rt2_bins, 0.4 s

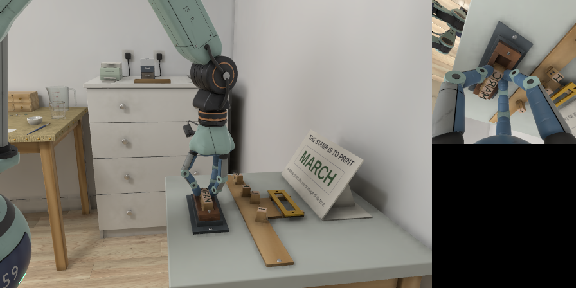R 366 230 48, -1 1 -100, 97 24 -1, 10, tips 0 -28 146, 5 2 147, -5 2 146. Base. Camera 428 -441 351, -7 96 -28, 100 8 2

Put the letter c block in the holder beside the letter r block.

0 128 128 128 128 128 128 216 128 110 132 146 139 138 111 138 138 128 128 128
